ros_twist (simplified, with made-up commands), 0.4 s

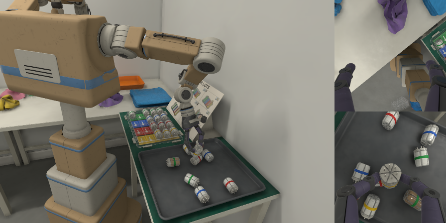R 83 -570 107, -19 -39 -90, -89 45 0, 32, tips 0 -25 146, 0 24 146. L 413 228 373, 0 0 -100, 0 -100 0, 126, tips 0 75 146, 0 -74 147. Base. Camera -631 -662 634, 85 28 -45, 34 -94 5

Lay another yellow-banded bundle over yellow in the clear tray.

right_twist: {linear: {x: 0.176, y: 0.207, z: 0.001}, angular: {x: 0.63, y: -0.40, z: -0.33}}
right_gripper: {position: 0.018}
right_thumb: {thumb_x: 0.000, thumb_y: 0.000, thumb_z: 0.000}
right_index: {index_x: 0.000, index_y: 0.000, index_z: 0.000}
left_twist: {linear: {x: 0.000, y: 0.000, z: 0.000}, angular: {x: 0.00, y: 0.00, z: 0.00}}
left_gripper: {position: 0.126}
left_thumb: {thumb_x: 0.000, thumb_y: 0.000, thumb_z: 0.000}
left_index: {index_x: 0.000, index_y: 0.000, index_z: 0.000}
cmd_vel: {linear: {x: 0.000, y: 0.000}, angular: {z: 0.000}}
